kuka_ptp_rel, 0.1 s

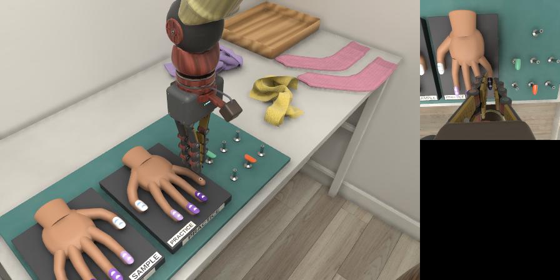R joints 27 20 34 92 0 34 -4, 529 -247 105, 1 0 -100, -39 -92 0, 12. Torso joints 261. Camera 358 181 586, 23 -69 -68, -94 -33 2

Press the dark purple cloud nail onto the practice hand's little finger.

PTP_REL {A1 0.00, A2 0.36, A3 0.41, A4 0.06, A5 0.01, A6 -0.83, A7 -0.01}
GRIP(0.4)
